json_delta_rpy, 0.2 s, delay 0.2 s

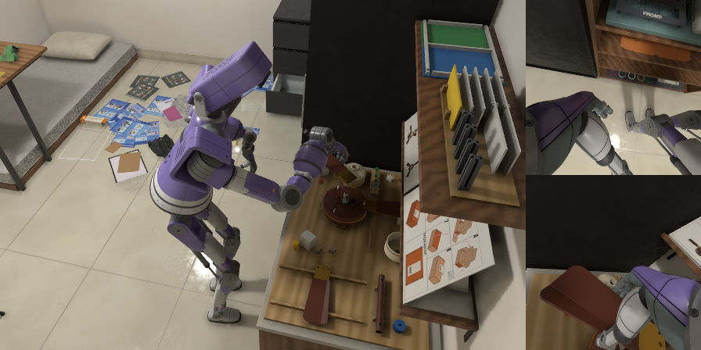R 519 99 975, -4 -4 -100, 82 56 -6, 68, tips 15 4 125, 21 88 125, 4 87 125, -13 87 122. L 123 312 681, -59 -53 -61, -65 -13 75, 96, tips 15 12 123, 21 -106 124, 4 -106 125, -13 -107 122. Base. Camera 219 -1171 2181, 0 71 -71, 100 -2 -1

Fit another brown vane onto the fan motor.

{"right": {"position": {"x": -1.1, "y": 22.1, "z": -28.8}, "rotation": {"roll": -0.1, "pitch": 0.0, "yaw": -6.2}, "grip": 0.55}}
